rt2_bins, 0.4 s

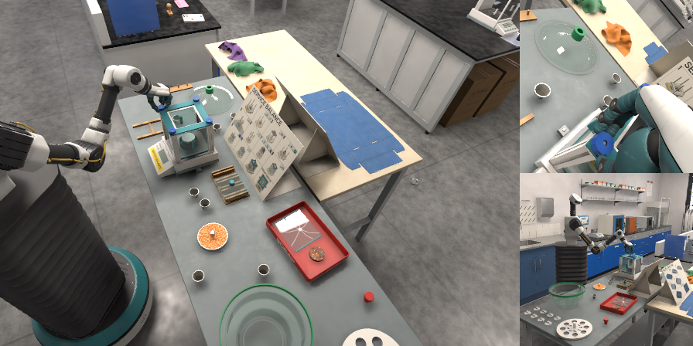R 567 -243 244, 0 0 -100, 91 -42 0, 23, tips 7 27 123, 26 63 125, 7 68 126, -10 43 56, -22 42 51. Base. Camera -340 -912 1123, 63 16 -76, 31 -95 6

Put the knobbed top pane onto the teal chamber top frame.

0 128 128 128 128 128 128 162 132 127 129 127 132 128 128 128 128 128 125 133 128 126 133 128 128 128
